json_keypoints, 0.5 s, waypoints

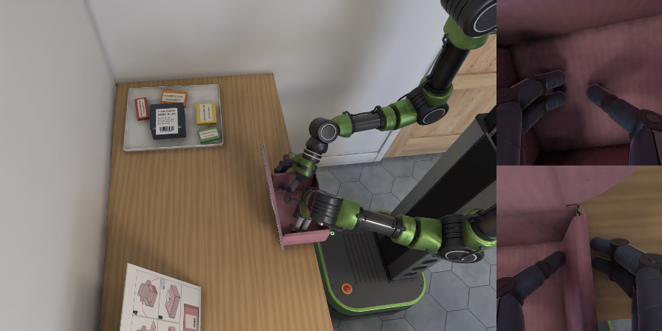R 491 -115 36, 58 0 -82, -1 -100 0, 24, tips 0 -22 142, 12 19 145, -12 19 146. L 459 18 19, 23 0 -97, -26 -96 -7, 21, tips 0 16 142, 12 -23 147, -12 -21 144. Base. Camera 720 469 1123, -10 -52 -85, -99 13 4
{"right": {"points": [422.0, -114.8, 133.7, 491.7, -93.4, 35.9, 491.2, -137.3, 35.8], "thumb": [0.0, -21.6, 141.9], "index": [11.5, 19.4, 144.9], "middle": [-11.5, 19.4, 145.5]}, "left": {"points": [430.8, 17.2, 135.5, 453.2, -1.9, 17.4, 463.9, 37.4, 20.1], "thumb": [0.0, 16.1, 142.5], "index": [11.5, -22.7, 146.6], "middle": [-11.5, -20.9, 144.1]}, "base": [0.0, 0.0, 0.000]}

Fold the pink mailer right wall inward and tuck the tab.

{"right": {"points": [423.1, -116.1, 131.0, 492.2, -96.0, 32.8, 491.8, -137.7, 32.8], "thumb": [0.0, -25.2, 144.8], "index": [11.5, 14.1, 146.4], "middle": [-11.5, 13.1, 146.1]}, "left": {"points": [428.9, 17.4, 124.3, 449.7, -6.2, 5.8, 462.6, 41.4, 9.0], "thumb": [0.0, 23.4, 145.4], "index": [11.5, -22.5, 146.8], "middle": [-11.5, -21.6, 146.6]}, "base": [-0.1, 0.0, 0.000]}
